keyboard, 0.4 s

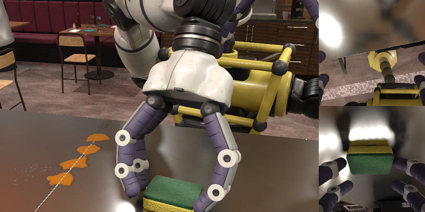R 21 349 457, -17 88 -44, 93 0 -36, 102, tips 29 -68 235, 29 59 235, -29 59 235, -29 -59 235. L 253 175 728, 0 100 0, -90 0 44, 202, tips 29 117 235, 29 -117 235, -29 -117 235, -29 117 235. Camera 395, 0 39 92, 100 0 0

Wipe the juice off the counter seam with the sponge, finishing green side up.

R> f1 x21 thumb 0 10 0 index 0 -2 0 middle 0 -2 0 ring 0 2 0
